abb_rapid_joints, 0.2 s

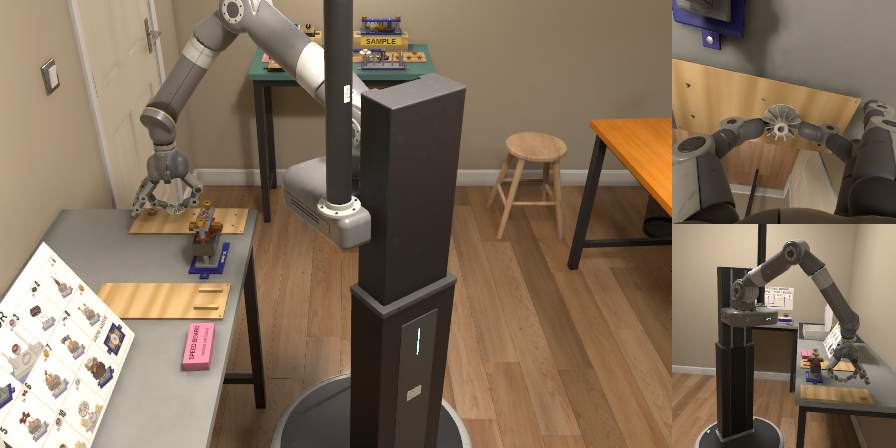R joints -17 54 16 92 -33 43 -30, 584 278 891, 1 0 -100, 46 89 0, 41, tips 0 -36 159, 30 109 170, 0 28 160, -30 108 169. Torso joints 879. Base. Camera -1010 834 1863, 69 -49 -54, -58 -82 -1
MoveAbsJ [-16.6,54.2,15.6,91.9,-32.6,42.5,-30.5], vmax, fine, tool0;
g_MoveTo 41.1;
Set_thumb [0.0,-36.4,158.9];
Set_index [30.3,108.8,169.5];
Set_middle [0.0,27.9,159.7];
Set_ring [-30.3,108.1,168.9];
Set_torso [878.8];
Set_base [0.0,0.0,0.0];

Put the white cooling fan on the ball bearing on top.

MoveAbsJ [-16.8,46.4,16.6,99.3,-31.1,43.5,-28.2], vmax, fine, tool0;
g_MoveTo 26.3;
Set_thumb [0.0,-32.2,157.5];
Set_index [30.3,103.8,172.5];
Set_middle [0.0,21.5,157.3];
Set_ring [-30.3,100.1,173.9];
Set_base [0.1,0.0,0.0];
